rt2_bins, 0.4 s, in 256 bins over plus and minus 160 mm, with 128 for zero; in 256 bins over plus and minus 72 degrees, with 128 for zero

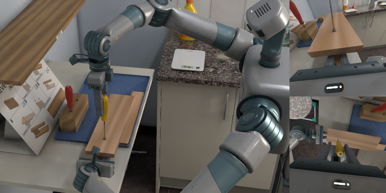R 610 100 258, 1 -1 -100, 5 -100 1, 56. L 609 104 30, 3 -91 -41, -100 -4 0, 18. Base. Camera 201 1258 1136, 17 -81 -56, -98 -21 0

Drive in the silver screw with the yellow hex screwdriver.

0 128 128 128 129 128 212 143 128 128 128 128 128 128 255 128 128 128
